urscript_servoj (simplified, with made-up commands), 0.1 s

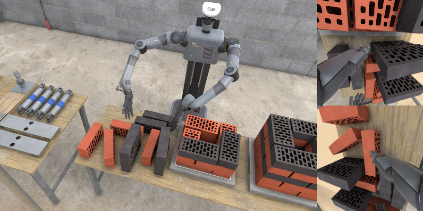R joints 30 74 -57 66 -36 33 -95, 658 -411 237, 72 68 -14, 5 -26 -97, 29, tips 58 103 74, 33 143 96, 6 153 101, -22 144 97. L joints 80 22 -100 56 -79 20 -5, 680 -132 227, 63 -75 -19, 10 -16 98, 28, tips 58 -103 74, 33 -143 97, 6 -153 101, -22 -144 97. Torso joints 637. Base. Camera 1698 -11 1455, -68 -13 -72, -24 97 5
right: servoj([0.5208, 1.2914, -0.9897, 1.1509, -0.6327, 0.5770, -1.6597])
right: rq_move(179)
right: set_thumb([0.058, 0.103, 0.074])
right: set_index([0.033, 0.143, 0.096])
right: set_middle([0.006, 0.153, 0.101])
right: set_ring([-0.022, 0.144, 0.097])
left: servoj([1.3938, 0.3893, -1.7539, 0.9776, -1.3714, 0.3426, -0.0800])
left: rq_move(180)
left: set_thumb([0.058, -0.103, 0.074])
left: set_index([0.033, -0.143, 0.097])
left: set_middle([0.006, -0.153, 0.101])
left: set_ring([-0.022, -0.144, 0.097])
set_torso([0.637])
set_base([0.000, 0.000, 0.0000])

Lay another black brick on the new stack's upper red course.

right: servoj([0.5049, 1.2411, -0.9830, 1.1039, -0.6262, 0.5718, -1.7016])
left: servoj([1.3476, 0.3561, -1.7457, 0.9265, -1.3652, 0.3257, -0.1234])
left: rq_move(179)
left: set_index([0.033, -0.142, 0.097])
set_base([0.000, 0.000, -0.0001])
